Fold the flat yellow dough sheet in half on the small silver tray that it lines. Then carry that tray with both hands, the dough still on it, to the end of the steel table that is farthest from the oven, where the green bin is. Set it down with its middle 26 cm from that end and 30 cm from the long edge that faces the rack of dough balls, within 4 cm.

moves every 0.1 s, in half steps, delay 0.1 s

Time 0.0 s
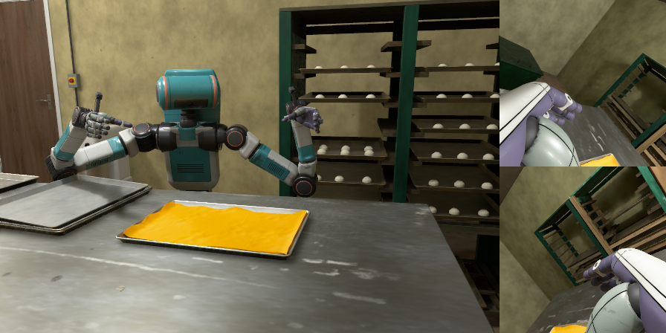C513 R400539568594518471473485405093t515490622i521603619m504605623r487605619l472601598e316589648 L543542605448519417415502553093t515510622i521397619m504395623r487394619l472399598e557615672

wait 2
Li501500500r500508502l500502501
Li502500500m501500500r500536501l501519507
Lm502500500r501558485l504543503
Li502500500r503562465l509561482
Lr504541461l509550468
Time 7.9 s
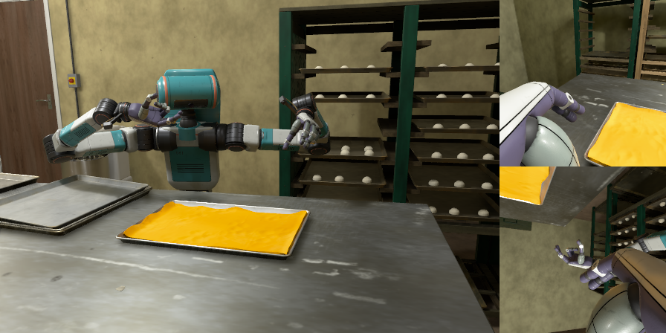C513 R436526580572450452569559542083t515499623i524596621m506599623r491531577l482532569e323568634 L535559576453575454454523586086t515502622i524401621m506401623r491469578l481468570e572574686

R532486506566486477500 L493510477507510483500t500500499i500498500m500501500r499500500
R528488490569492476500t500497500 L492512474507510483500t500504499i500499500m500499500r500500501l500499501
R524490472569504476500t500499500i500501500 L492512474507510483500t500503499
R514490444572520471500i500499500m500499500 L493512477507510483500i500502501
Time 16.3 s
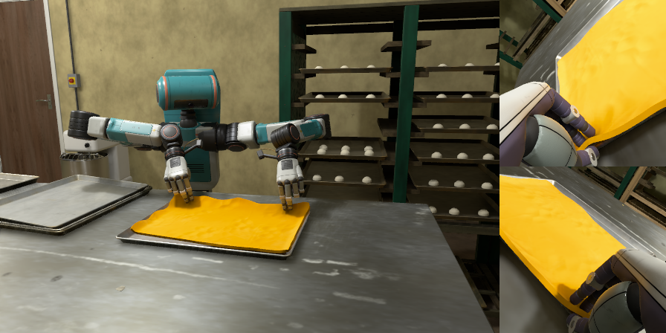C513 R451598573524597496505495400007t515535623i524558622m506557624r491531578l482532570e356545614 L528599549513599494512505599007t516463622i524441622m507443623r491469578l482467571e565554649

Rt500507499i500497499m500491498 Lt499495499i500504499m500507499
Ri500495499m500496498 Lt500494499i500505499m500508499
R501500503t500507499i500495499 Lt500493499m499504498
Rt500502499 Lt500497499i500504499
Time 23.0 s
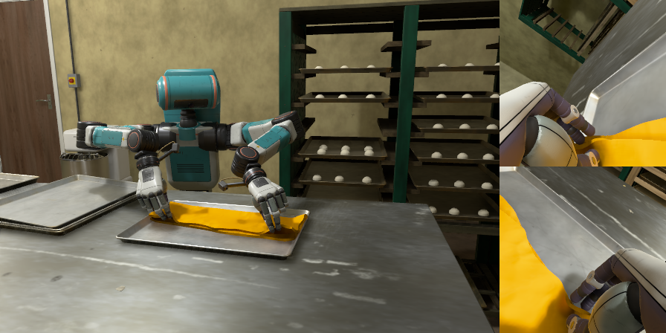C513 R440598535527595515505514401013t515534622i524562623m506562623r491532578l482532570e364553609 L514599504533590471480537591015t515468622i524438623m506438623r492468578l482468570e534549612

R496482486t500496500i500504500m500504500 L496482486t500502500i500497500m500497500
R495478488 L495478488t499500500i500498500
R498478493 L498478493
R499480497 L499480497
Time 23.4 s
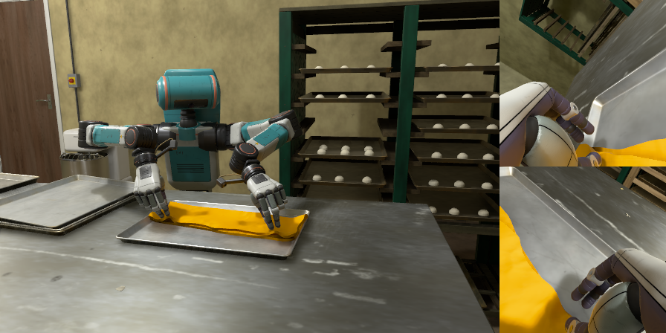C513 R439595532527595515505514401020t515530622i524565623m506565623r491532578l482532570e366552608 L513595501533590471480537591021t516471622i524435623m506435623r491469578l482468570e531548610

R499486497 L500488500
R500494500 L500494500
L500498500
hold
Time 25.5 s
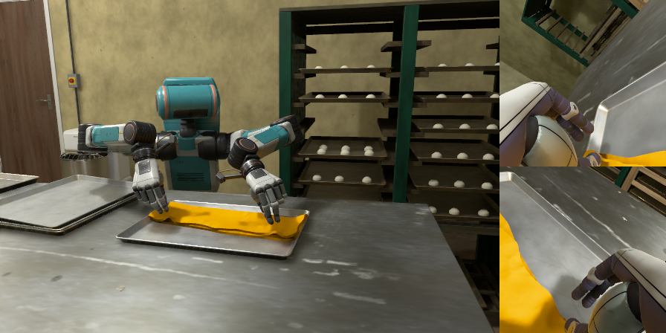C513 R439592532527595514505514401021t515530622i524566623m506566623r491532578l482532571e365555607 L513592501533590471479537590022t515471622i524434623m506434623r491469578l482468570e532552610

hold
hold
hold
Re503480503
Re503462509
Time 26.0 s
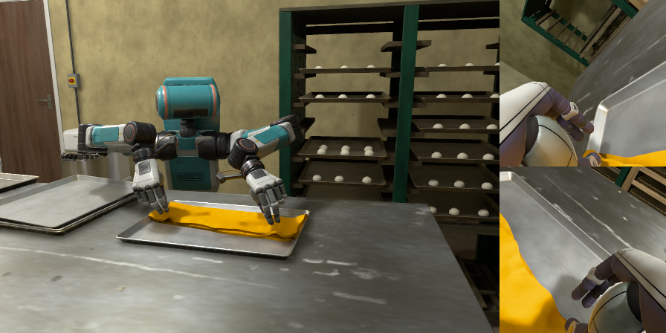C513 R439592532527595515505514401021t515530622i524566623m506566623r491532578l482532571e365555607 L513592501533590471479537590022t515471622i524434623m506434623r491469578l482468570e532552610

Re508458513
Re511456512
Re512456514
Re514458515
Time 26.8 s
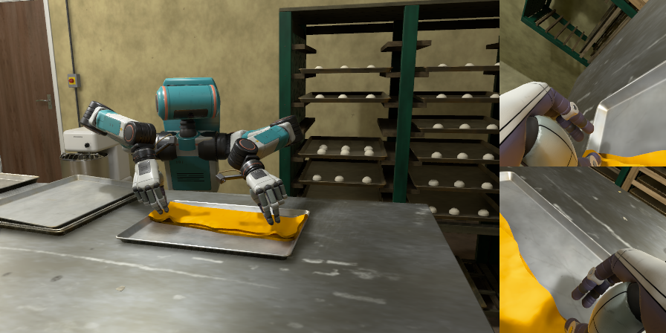C513 R439592532527595514505514401021t515530622i524566623m506566623r491532578l482532571e370538612 L513592501533590471479537590022t515471622i524434623m506434623r491469578l482468570e532552610

hold
hold
R496498499497498501500 L504498508
R493498496494494500500 L507496517
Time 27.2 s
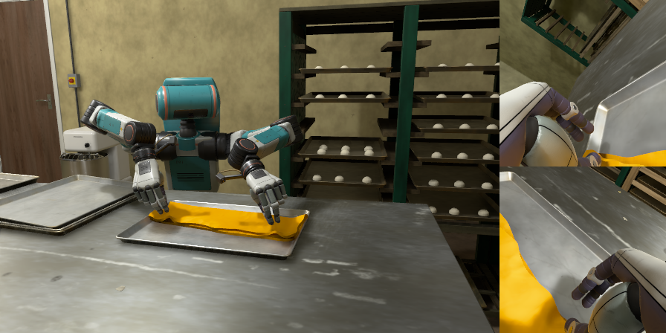C513 R439592532527595515505514401021t515530622i524566623m506566623r491532578l482532571e371538612 L513592501533590471479537590022t515471622i524434623m506434623r491469578l482468570e532552610

R489496494489488501500 L514492534
R484496491484482503500 L519492546
R481494488478478503500 L526490557
R477494486476476503500 L528488564
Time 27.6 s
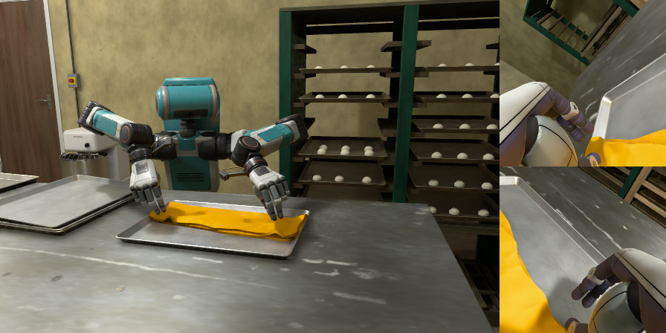C513 R436592530525596509514506401021t515530622i524566623m506566623r491532578l482532571e367539613 L516591507533590470479538590022t515471622i524434623m506434623r491469578l482468570e538551615

R475494486474476502500 L528486568
R476494484474474502500 L530488569e552512553
R476496484475474505500 L531490567
R476496484475474505500 L529492566
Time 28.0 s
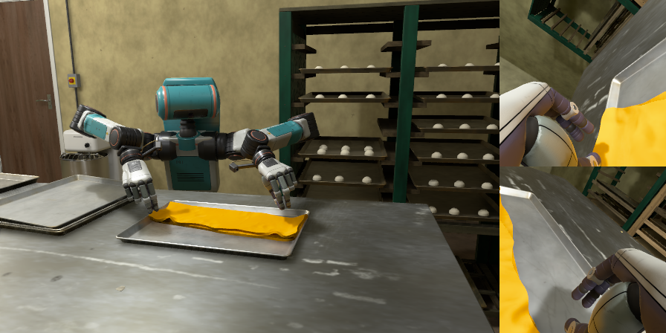C513 R431591526522597495532488406021t515530622i524566623m506566623r491532578l482532571e359542614 L522589522533589470479538590022t515471622i524434623m506434623r491469578l482468570e550552626

R477494486474474502500 L528494568
R477494486474474502500e467528504 L527500567
R476496484476474503500 L528506564
R476496484476474503500 L525510560502502501500e533534553
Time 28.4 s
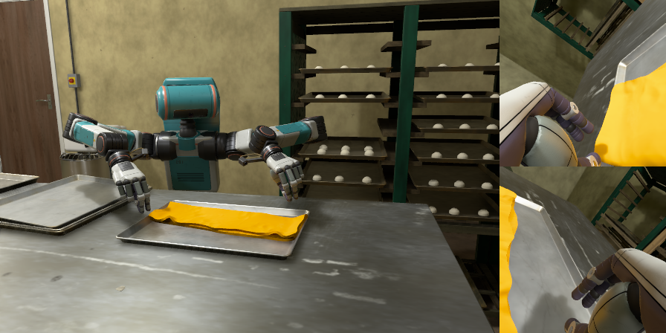C513 R426590522522596480551472419021t515530622i524566623m506566623r491532578l482532571e352548615 L529588537533590470479538590022t515471622i524434623m506434623r491469578l482468570e560556639

R475502481478474503500 L520512549502508501500e530542550
R475502479482472505500 L516512537502512501500
R476504477487470506500 L512508523503516499500
R475512473493468508500 L507510511503522499500
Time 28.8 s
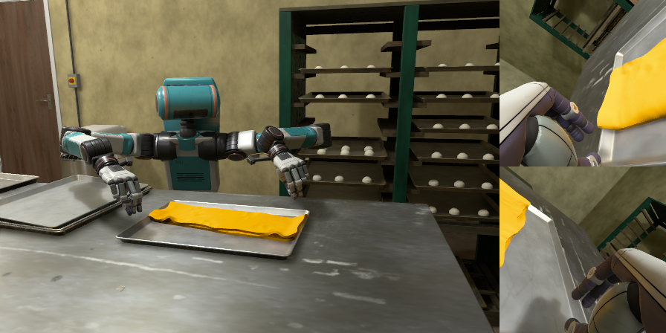C513 R420589517524592469567461436021t515530622i524566623m506566623r491532578l482532571e347559614 L533590548531590469484537591022t515471622i524434623m506434623r491469578l482468570e566564650

R478516472495466509500 L507512504502524501500
R479514474493464508500 L507512504502524501500
R480510477495468509500 L505508504502524501500
R482510477496474507500 L504508501502520501500
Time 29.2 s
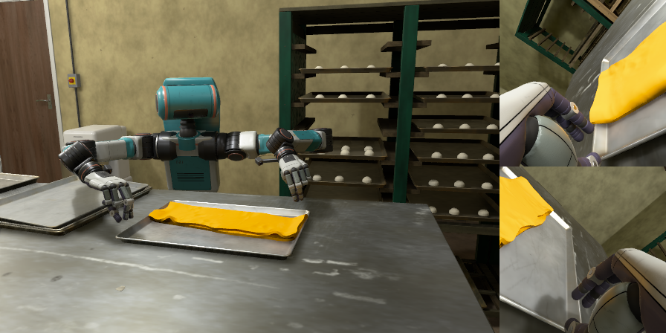C513 R415592511527592472583463458021t515530622i524566623m506566623r491532578l482532571e356570608 L535593549526590466500536593022t515471622i524434623m506434623r491469578l482468570e569569657

R488506486496482505500 L504506501502514501500
R492504493499488504500 L501502503502508501500
R495500496 L499500502
R498500499499500502500
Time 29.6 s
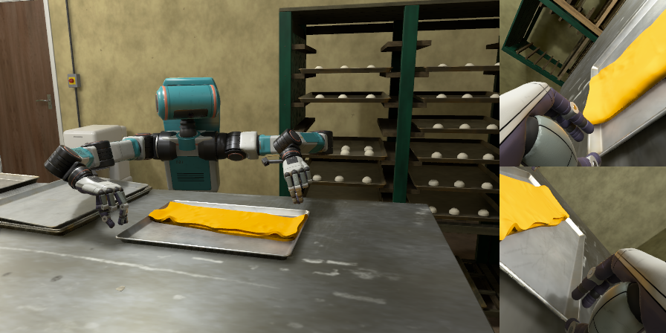C513 R412594508528593474589465472021t515530622i524566623m506566623r491532578l482532571e371569603 L535595549522591464511534593022t515471622i524434623m506434623r491469578l482468570e570571660

hold
hold
R503506499t500501500i500501500m500498500 L501508503t500498500i500502500m500502500
R501516498t500502500i500498500 L501516503t500497499m500502499
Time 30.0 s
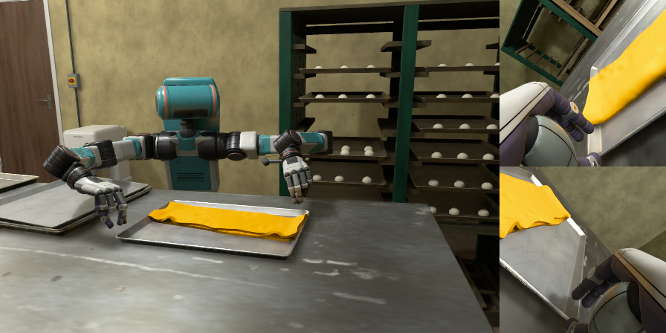C513 R412595508527593474590466472021t515530622i524566623m506566623r491532578l482532571e372569603 L535595549521591464511534593022t515471622i524434623m506434623r491469578l482468570e570571660

R503524497500498500500t501507498i499499500m500497499r500499498l501500499 L503522499t501490497i499505499m500505498r500501497l501500498
R504526495t500501500i500502500m500499500r500500499l500501500 L504526495t500498500i500502500m500502500r500500499l500500501
R508526494t500501500i500499500m500498500 L506528494t500497500i500503500m500502500l501500500
R506524494t499501501i500498500m500497500e539502498 L504524493t501492498i499505499m500504499r500501497l501500498
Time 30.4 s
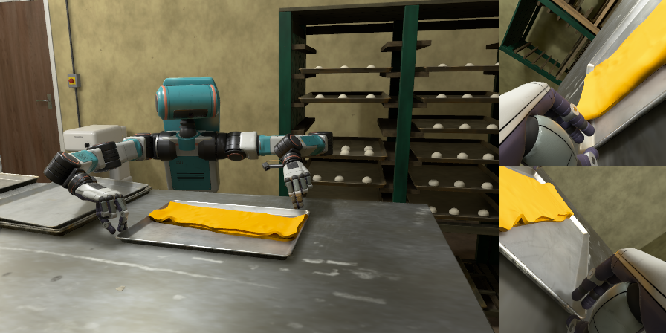C513 R413599507527593474590466473016t516534621i524565623m506563622r491531578l482532570e376571602 L536600549522591464511534593012t515465620i523438623m506438622r492469577l482468569e570572660

R505516497i500495500m500496500 L502514494t500501501i500501500m500501501r500500501l500499501
R503508499t500502501i500497500m500496500 L501506496t500499502i500502500m500503501
Rt500501501i500497500e491506503 L501502498t500493498i500504499m500504499r499500500l500500501
Ri500497499m500501500 Lt503478490i498514496m499512494r500501496l501501497
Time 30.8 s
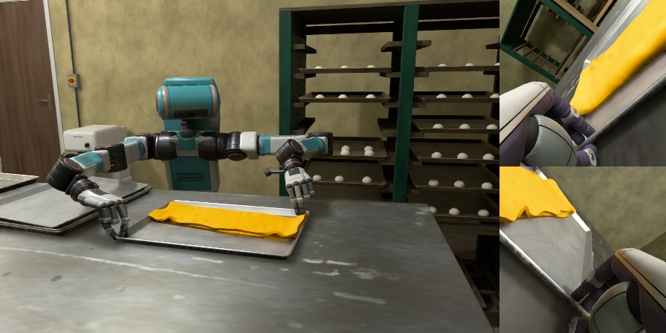C513 R414603506527593474590466473010t515537621i524562623m506560623r491532578l481533570e381571602 L536603548522591464511534593008t515463621i523440622m506440623r492469578l482468570e570572659

Lt504473485i497516495m499515492l502501496
Rt501503499m500496499r500499499l501500500 Lt503477487i498513495m499513493r500501496l502500496
R502504501t503515493i498492498m499489495r500499496l501499497e508502501 L500500500m499512494r500501496l502500496
Rt505527485i497485496m499482492l502499496e515500499 Lt504473484i498514495m498513493r500501496l502500496
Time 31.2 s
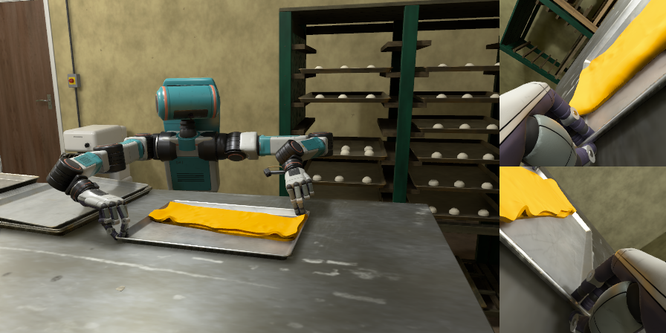C513 R414603506527593474590466473007t515539621i524561622m506561623r491532578l482533570e380572602 L536603547521591464511534593000t516459620i523445621m507443621r492470574l483469566e570573659

Rt506532479i497481494m498479489r500499496 L500500500i497513495r500501496l501501496
Rm498481490r500499496l502500496 Lt503477488i498510496m499510495r500501496l501501496
Rt505533478i497482493m497481490r500499496l501499496e482502503 Lr500501496l500501496
Ri496485494m497483491r500499496 Lt504475486i498511496m500511495r500501496
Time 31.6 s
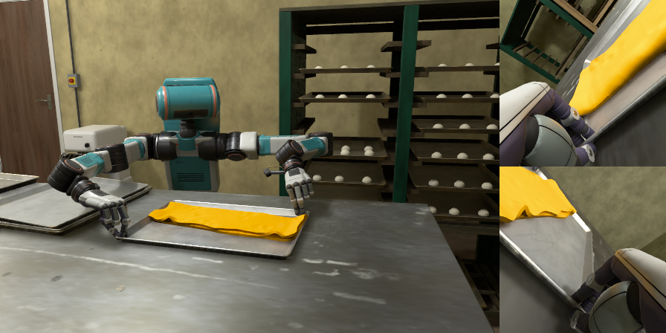C513 R415603506528593474590466473000t516542620i524556622m508555621r492530574l483531566e382572601 L536603547521591464511535593000t515459620i523445621m506444621r492471570l483469561e570572659

R497502501r500499496l501499496 Lt504472483i497513495m499513493r500501496l500500498
Rt505534477r500499496l501500496 Lt503477487i497510496m499510495r500500496l500499498
Lt503475487i498512496m498511495
Rt505534477i497484494r500499496l500500497 Lt503477488i498511496m498510495
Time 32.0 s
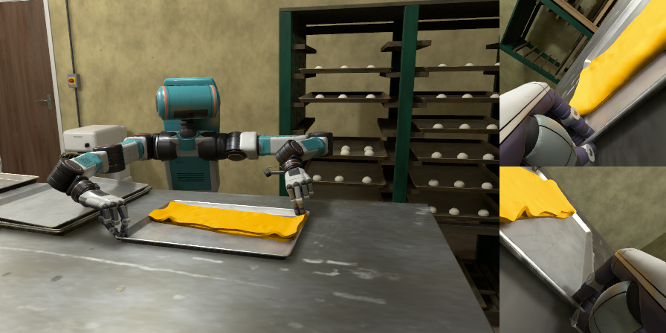C513 R415603506528592474590465473000t516542620i523557622m507556621r492529570l483530560e379572602 L536603547521591464511535593000t516459620i523445621m507444621r492472566l483470557e570572659

Lr500499498
Rr500500496 Lt504474485i497513495m500512494r500499498
Lt505470482i497515494m500514493
Lt505467479i497517493m499516492l501500501
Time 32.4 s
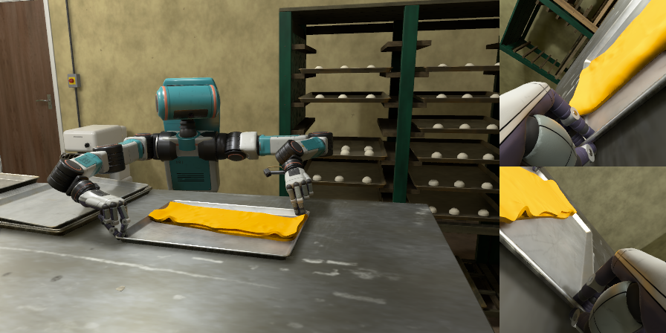C513 R415603506528592474590465473000t516542620i521557622m507556622r492528566l483530557e379572602 L536603547521591464511534593000t515459620i523445621m507443621r492471564l483469556e570572659

R498500499500502500500 L500498500t504473484i498513495m497512494r500500498l501500500
R496496499499502496500 L500496500496500501500t503477487i498510496m497509495
R497492497497500491500 L499490502487498500500t504474484i497512495m499511494
R497482497495500484500 L499482504481500500500t505470481i497514494m500513493l500500501
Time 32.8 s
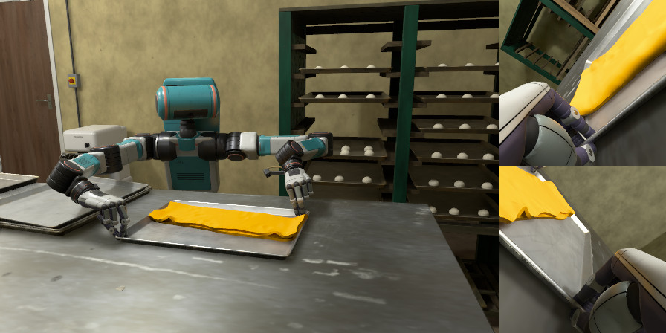C513 R415603506530592473589463473000t516542620i521557622m507556622r492529565l483530557e377572602 L536603547521590461511537592000t516460620i524445621m506444621r492471564l483469556e570573660

R497472501492502479500t504534477m498483491r500500498l501501500 L499470504476500503500t505467478i497517493m498515492
R494460504492502479500 L498460506476500503500
R494456506494500479500 L496454507479500501500t505465478i496518492m496517492
R497452503494500479500 L500456506480500502500
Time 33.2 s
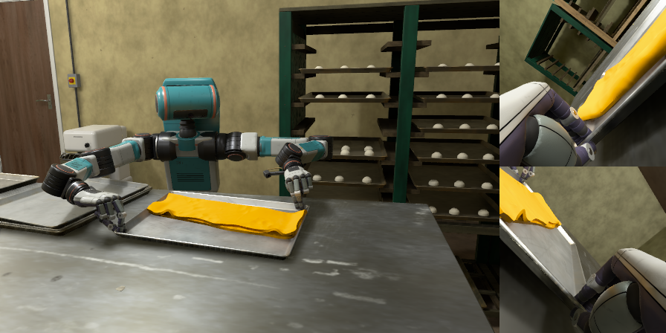C513 R415598506543585469582449475000t515543620i521555621m506555622r492529564l483531556e370575603 L536598547520583447510552585000t516458620i521447620m509446620r492471563l483469556e571576664

R495456503493500481500 L500458506482500503500
R494464504494500486500t504532478e489512503 L498466506485500501500
R497474503497502491500e493514502 L501474504489500503500
R497484501497502495500e496504501 L501484504493500502500
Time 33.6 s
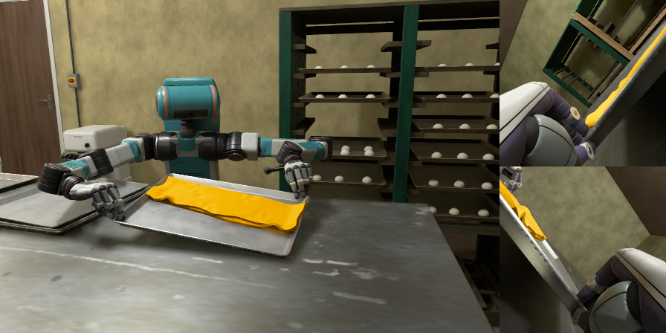C513 R414591506554577466575438477000t515544619i521556621m506555622r492529564l483531556e366577604 L536591547518576437510562578000t515458620i523448620m504445622r492471563l483469556e571579667

R499490504499500497500t504531479e498498499 Li497516493m500517490
R497494503
hold
Lt505467478i499517492
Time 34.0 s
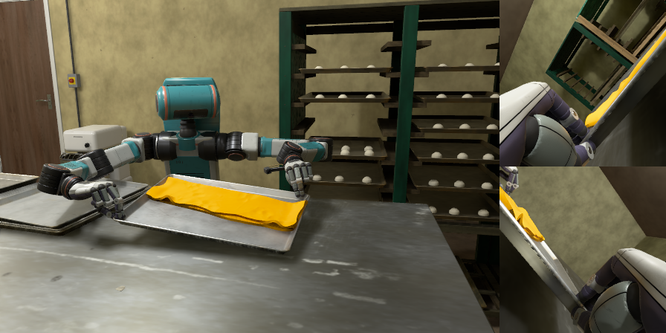C513 R414590505555576466574437477000t515544619i521555621m506555622r492529564l483531556e366578604 L536590547518575436509564577000t516457620i520447621m507445622r492471563l483469556e571579668

hold
hold
Rt503531479 Lt504467478i497516493m497517490
hold
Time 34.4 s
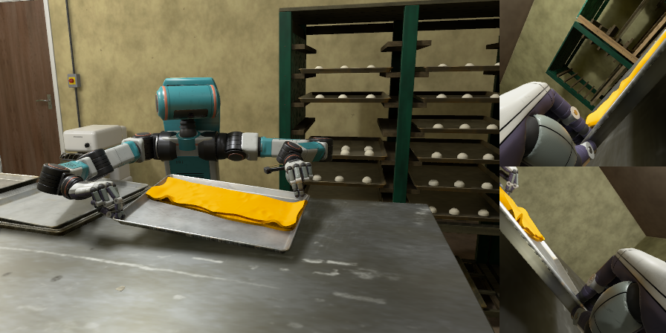C513 R414590505555576466574437477000t515544619i521555621m506555622r492529564l483531556e366578604 L536590547518575436509564577000t516458620i523447620m508445622r492471563l483469556e571579668

hold
hold
hold
hold
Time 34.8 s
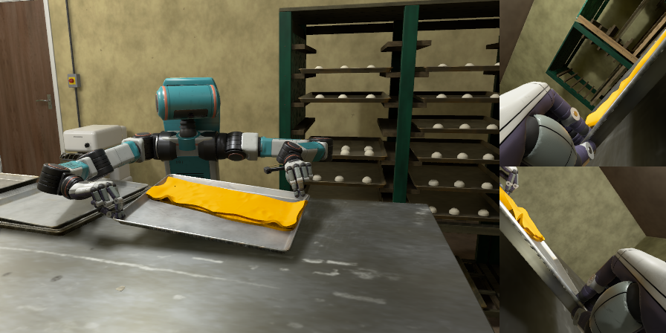C513 R414590506555576466574437477000t515544619i521555621m506555622r492529564l483531556e366578604 L536590547518575436509564577000t516458620i523447621m506445622r492471563l483469556e571579668

hold
hold
Rt502530479e500500500 Le499510497
hold
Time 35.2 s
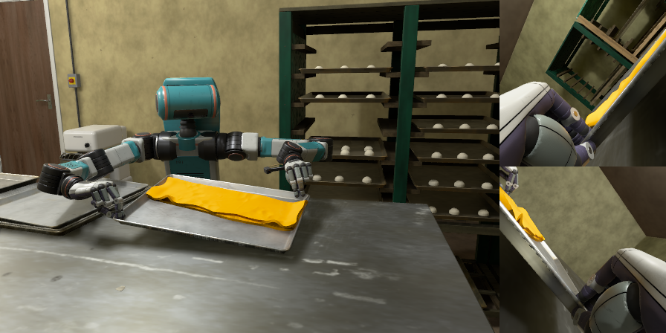C513 R414590506555576466574437477000t515544619i521555621m506555622r492529564l483531556e366578604 L536590547518575436509564577000t516458620i523447621m506445622r492471563l483469556e571579668

Le499514497
Re497496501
Re502492501 Lt503467478i496515493m499518489e497518497
Le497528497
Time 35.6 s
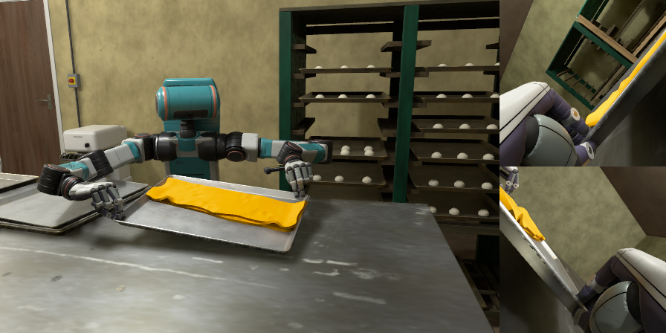C513 R415590505555576466574437477000t514544619i521556621m506555622r492529564l483531556e366578604 L536590547518575436509564577000t516458620i523447621m506445622r492471563l483469556e571581668

Le496534494
Li494512494e496532494
Le494536492
Le491544489
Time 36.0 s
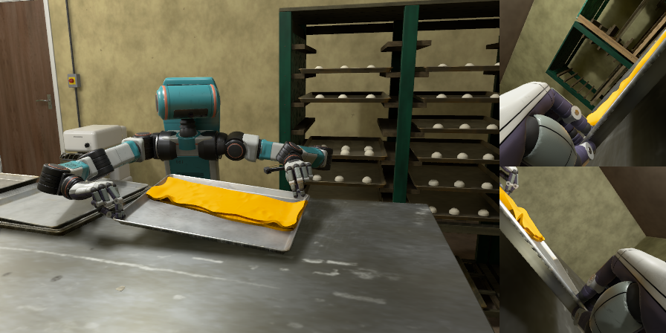C513 R415590506555576466574436477000t514544619i521556621m506555622r492529564l483531556e367578604 L536590547518575436509564577000t515458620i526448620m506445622r492471563l483469556e571588667

Rt502530480m499483490 Li495514494e487552487
Le482558484
L501492504e478564482
Le473566479
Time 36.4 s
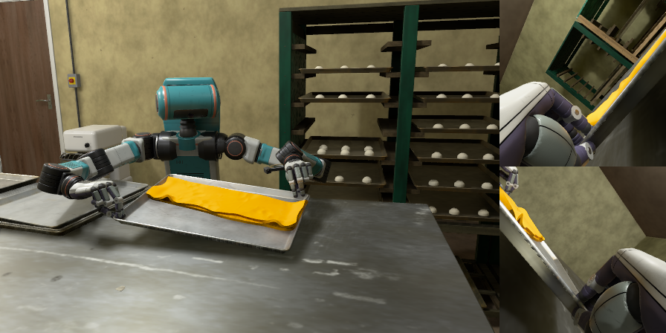C513 R415590506555576466574437477000t514544619i521555621m506555622r492529564l483531556e366578604 L536590547518575436509564577000t515458620i527448620m506445622r492471563l483469556e568599664

Le470566476
Le466564474
Le461562471
Lt505467478i492514494e455560469
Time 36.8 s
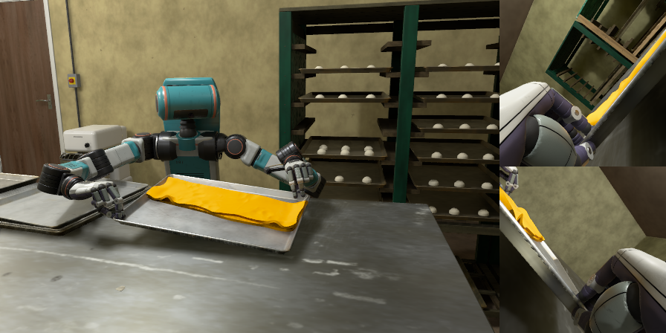C513 R415590505555576466574437477000t514544619i521555621m506555622r492529564l483531556e366578604 L536590547518575436509564577000t515458620i527448620m506445622r492471563l483469556e561614659

R497492503 Le459550472
R499490504 L503488505
R501486504499500497500 L504484506498500499500
R503476503497502495500t501529481 L507476504496500499500i492515493
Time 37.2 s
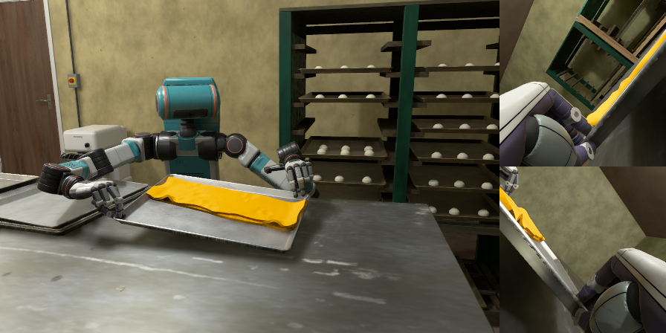C513 R415590506555576466574436477000t514544619i521556621m506555622r492529564l483531556e366578604 L536590547518574436509564576000t516458620i528449620m506445622r492471563l483469556e553624654

R505470504497502495500 L510470503494500500500
R507462504498500493500 L514462502491500501500
R511456504497502491500 L518456502489500501500
R515456505497502491500 L523452501489502501500
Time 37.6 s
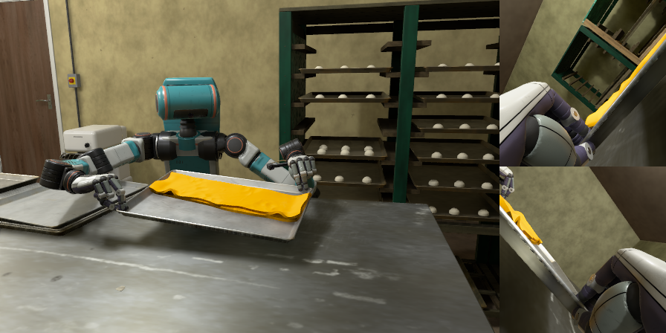C513 R417584506559573464570432478000t514544619i521555621m506555622r492529564l483531556e366577604 L539584546518571432509568573000t515458620i522448620m506445622r492471563l483469556e554623653

R517456506496502492500 L527454502491502501500
R526454504498502493500 L536454499491502501500
R534458505497504495500 L543454497
R542460505 L552456496496502501500
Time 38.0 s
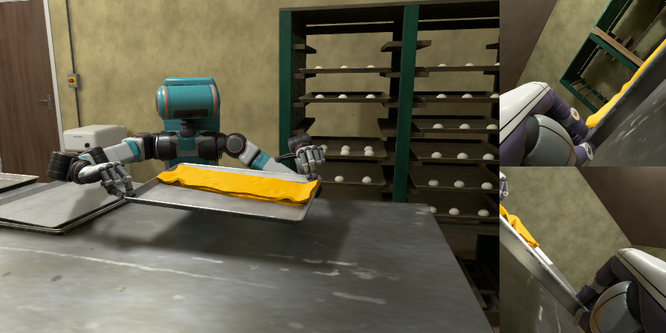C513 R423576506562569462566428478000t514544619i521555621m506555622r492529564l483531556e365576604 L545576545516567428510572569000t514458620i522448620m506445622r492471563l483469556e556620653

R549462505499504497500e507484498 L559458494
R554464507499504497500e509484497 L565464494498502499500
R554472507501504498500e514488496 L566470492498504499500
R557480506501504498500e518492497 L566476492498504499500
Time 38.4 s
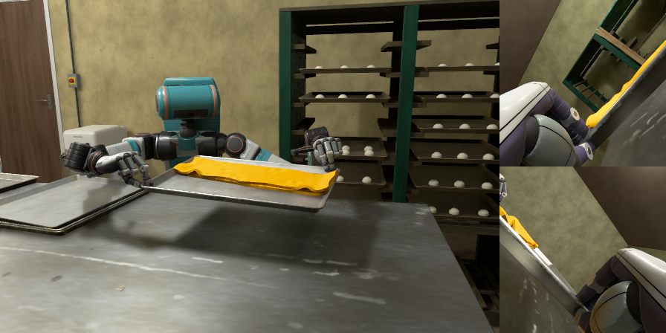C513 R435570507562568460565427477000t513544619i521555621m506555622r492529564l483531556e367574604 L558570543514567427511572568000t514458620i522448620m506445622r492471563l483469556e560612653

R559486506498506499500e516496495 L568484490498504499500
R561488507498506499500e521494494 L570486491
R561490507e527492496 L570486491497502501500
R561492507500504500500 L570490491497504501500
